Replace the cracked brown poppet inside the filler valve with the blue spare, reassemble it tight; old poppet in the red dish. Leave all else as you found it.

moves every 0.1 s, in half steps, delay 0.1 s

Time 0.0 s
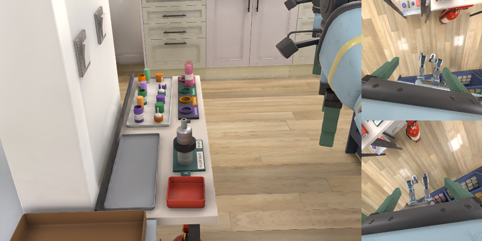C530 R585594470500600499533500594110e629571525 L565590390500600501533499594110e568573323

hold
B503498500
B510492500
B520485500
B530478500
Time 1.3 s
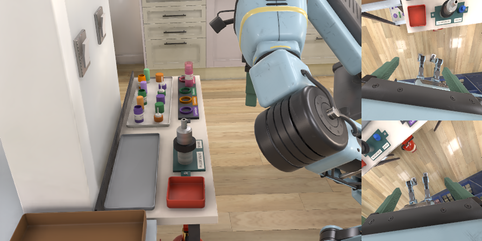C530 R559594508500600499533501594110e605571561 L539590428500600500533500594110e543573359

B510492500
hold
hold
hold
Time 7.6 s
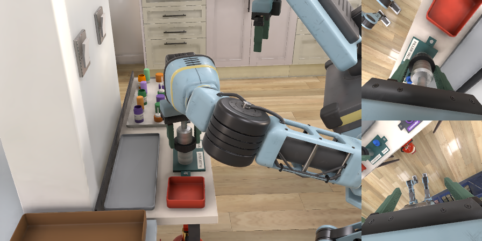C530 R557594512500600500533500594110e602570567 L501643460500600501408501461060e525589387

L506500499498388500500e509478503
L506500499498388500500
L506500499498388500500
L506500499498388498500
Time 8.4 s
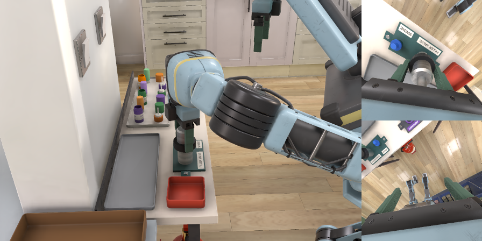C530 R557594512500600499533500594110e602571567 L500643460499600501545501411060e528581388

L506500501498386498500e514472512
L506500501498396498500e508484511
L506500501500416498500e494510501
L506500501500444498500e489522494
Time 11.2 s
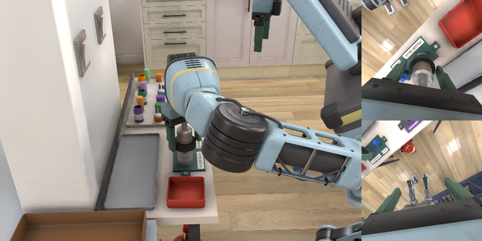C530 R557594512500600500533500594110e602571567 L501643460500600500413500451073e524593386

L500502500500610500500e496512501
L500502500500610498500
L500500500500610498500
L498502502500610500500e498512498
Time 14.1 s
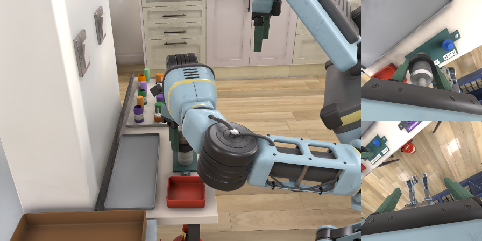C530 R557594512500600500533500594110e602571567 L501643460500600500566500575059e521602387

L502500502500390500500
L502500500500390500500
L502500500500390500500e504486497
L502500500498390500500
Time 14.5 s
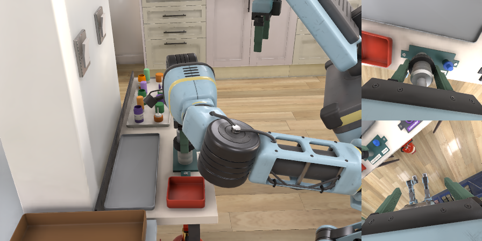C530 R557594512500600500533500594110e602571567 L501643460500600500491500600059e522600387

L502500500498390500500
L502500500498390500500
L502500500498390500500e504484501
L502500500498390500500
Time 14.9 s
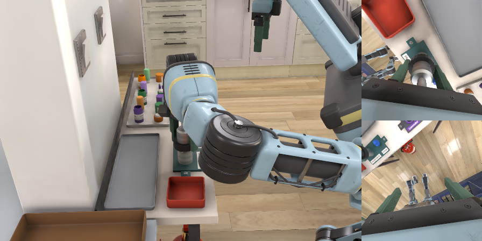C530 R557594512500600500533500594110e602571567 L501643460500600501416500554059e522597386

L502500500498390500500
L502500500498390500500e505482503
L502500500498390500500
L502500500498390498500
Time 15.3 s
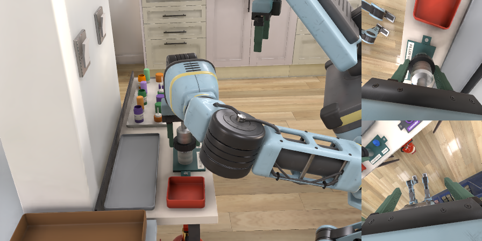C530 R557594512500600499533500594110e602571567 L501643460500600501401500486059e523594386

L502500500498390498500
L502500500498390498500e507482503
L502500500498390498500
L502500500498390498500
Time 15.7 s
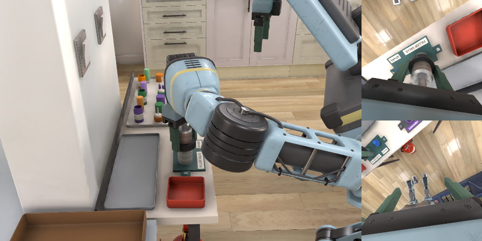C530 R557594512500600500533500594110e602571567 L501643460499600501442500419059e524591386

L502500500500390498500
L502500500500390498500e507480505
L502500500500390498500
L502500500500390498500
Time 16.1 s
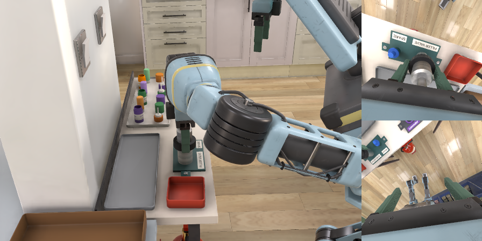C530 R557594512500600499533500594110e602571567 L501643460499600500529501404059e526586387

L502500500500390498500
L502500500500390500500
L502500500500392500500e509478506
L502500500500408500500
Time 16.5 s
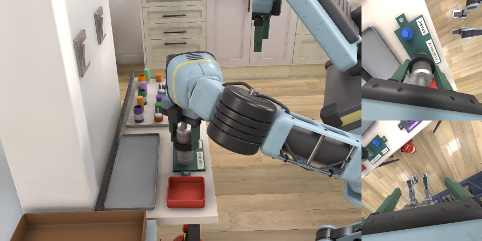C530 R557594512500600500533500594110e602571567 L501643460500600500589500455059e528582388

L502500500500428500500
L502500500500460500500
L502500500500486500500
hold
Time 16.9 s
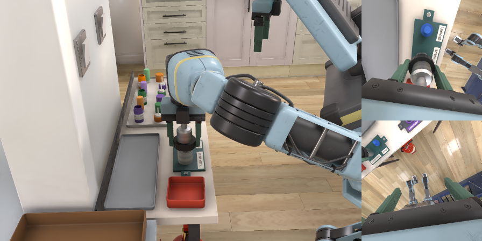C530 R557594512500600499533500594110e602571567 L501643460500600500600500496059e528581389

hold
L502500500500500500513
hold
hold
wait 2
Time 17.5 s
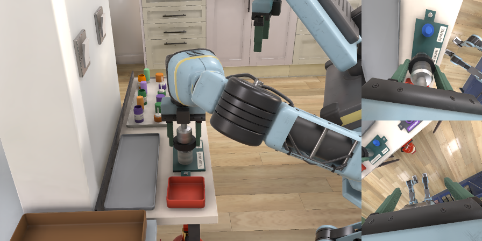C530 R557594512500600499533500594110e602571567 L501643460500600500600500497059e528581389

L500500500500502500500
hold
hold
L500500500500514500500
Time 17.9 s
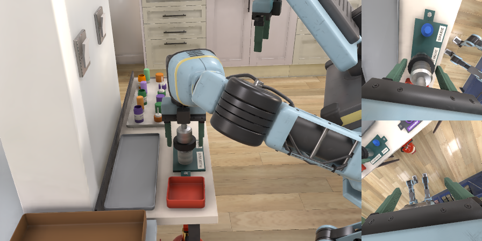C530 R557594512500600499533500594110e602571567 L501643460500600500600500497072e528581389

L500500500500540500500
L500500500500570500500
L500500500500592500500
L500500500500604500500e493514497
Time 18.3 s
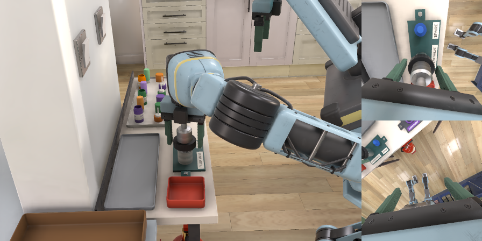C530 R557594512500600499533500594110e602571567 L501643460500600500592500461072e527584388

L500500500500610498500
L500500500500610500500
L500502500502610500500
L500500500500610500500
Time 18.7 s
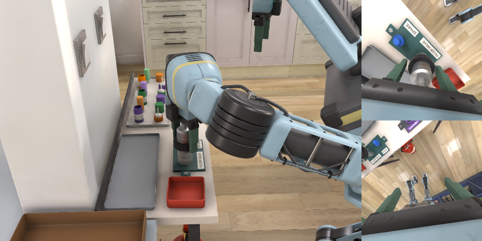C530 R557594512500600499533500594110e602571567 L501643460500600500536500407072e525588387

L500500500500610500500e496512499
L500500500500610500500
L500500500500610500500
L500500500500610500500
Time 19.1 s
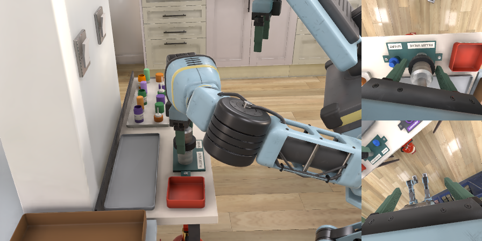C530 R557594512500600499533500594110e602571567 L501643460500600500457500410072e524591387

L500500500500610500500e496512499
L500502500500608498500
L500500500500608498500
L500500500500610500500
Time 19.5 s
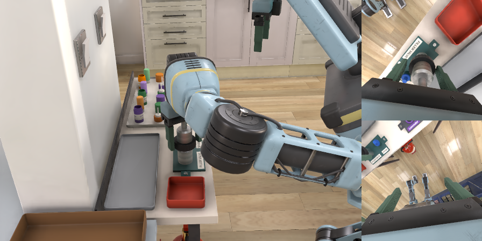C530 R557594512500600500533500594110e602570567 L501643460500600500405500469072e523594387

L500500500502610500500e497512496
L500500500500610500500
L500500500500610500500
L500500502500610500500e498508500
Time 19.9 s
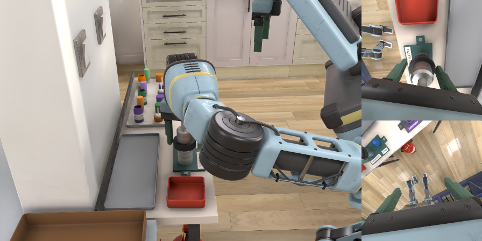C530 R557594512500600499533500594110e602571567 L501643460500600500412500548072e522597387

L500502500500610500500
L500500500500610500500
L500500500500610498500
L500500500500610498500
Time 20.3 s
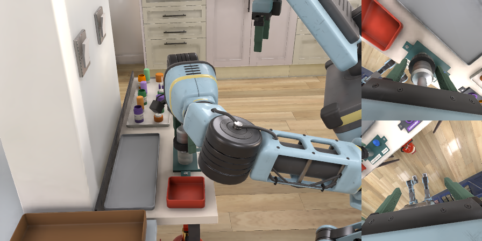C530 R557594512500600499533500594110e602571567 L501643460500600500465500593072e522599387

L500500500500610500500e498504502
L500500500500610500500
L500500500500610500500
L500502500500600500500
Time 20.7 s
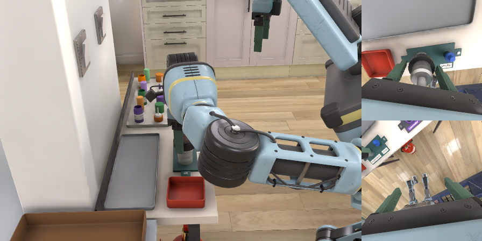C530 R557594512500600500533500594110e602570567 L501643460500600500552500585072e521602387

L500500500500582500500
L500500500500556500500
L500500502500526500500
hold
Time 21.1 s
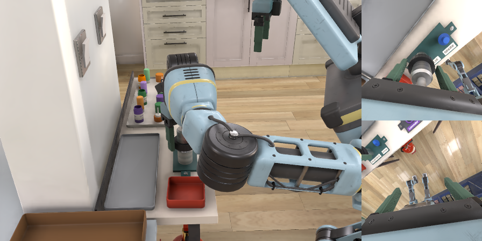C530 R557594512500600500533500594110e602570567 L501643460500600500588500547072e521603387

L500500500
hold
L500500500500500500460
L500500500500500500460
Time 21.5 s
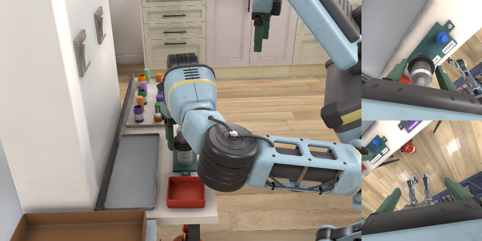C530 R557594512500600499533500594110e602570567 L501643460500600500588500547064e521603387

L500500500500500500460
L502500500500500500490
L502500500500486500490
L502500500500460500490e502490500
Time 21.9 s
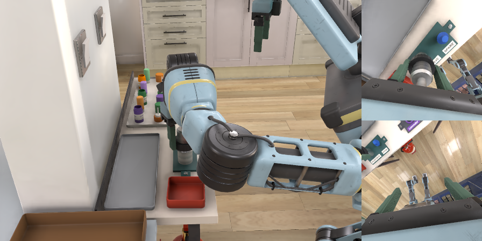C530 R557594512500600499533500594110e602570567 L501643460499600500587501550060e521603387

L502500500500430500500
L502498500500406500500
L500498500500394500500
L500498500500390500500e504486497
